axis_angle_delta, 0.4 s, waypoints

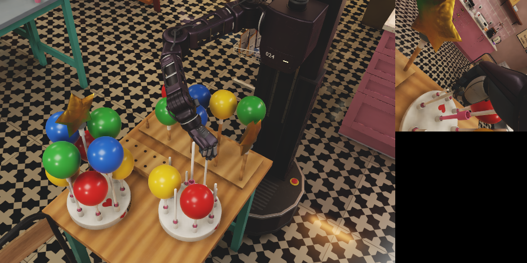R 564 -15 239, 9 9 -99, 0 100 9, 1, tips 13 31 104, 20 45 105, 5 46 105, -8 34 51, -18 34 46. Base. Camera 1254 356 1204, -58 -35 -74, -55 83 4

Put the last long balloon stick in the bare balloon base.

position: 0.0 0.0 -0.1; gripper: 0.9; thumb: 0.0 -0.4 0.0; index: 0.0 0.5 0.0; middle: 0.0 0.5 0.0; ring: 0.0 0.0 0.0; little: 0.0 0.0 0.1
base: 0.0 0.0 0.0
